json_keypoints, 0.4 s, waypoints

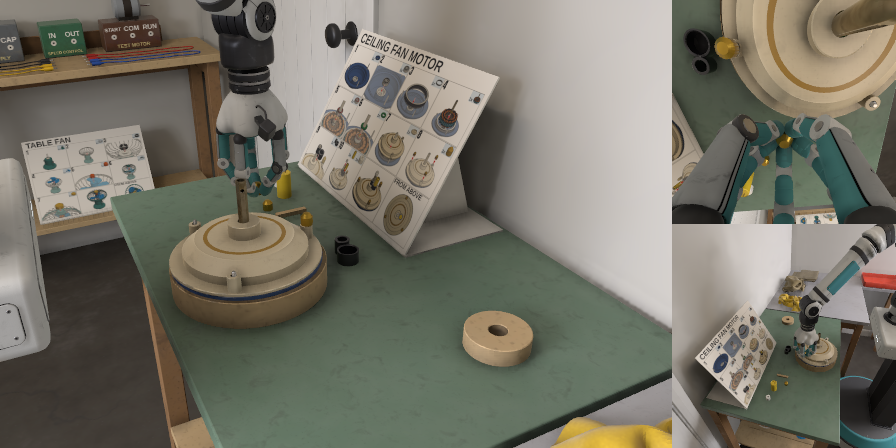R 480 237 109, 0 -1 -100, -48 87 -1, 12, tips 0 -13 146, 14 -4 146, 9 12 146, -8 12 146, -13 -5 147. Base. Camera 197 -640 511, 38 80 -46, 90 -43 -1
{"arm": {"points": [479.7, 238.8, 228.5, 487.5, 223.2, 108.7, 471.8, 251.5, 108.4], "thumb": [0.0, -13.4, 146.3], "index": [13.8, -4.3, 146.0], "middle": [9.1, 11.7, 145.7], "ring": [-8.4, 11.6, 146.2], "little": [-13.4, -4.6, 146.6]}, "base": [0.0, 0.0, 0.000]}

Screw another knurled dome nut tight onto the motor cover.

{"arm": {"points": [432.6, 233.8, 250.2, 439.2, 228.6, 130.1, 420.5, 235.5, 130.4], "thumb": [0.0, -6.7, 142.6], "index": [4.2, -1.6, 140.5], "middle": [3.0, 4.2, 140.6], "ring": [-2.3, 3.0, 140.9], "little": [-3.8, -1.2, 140.9]}}
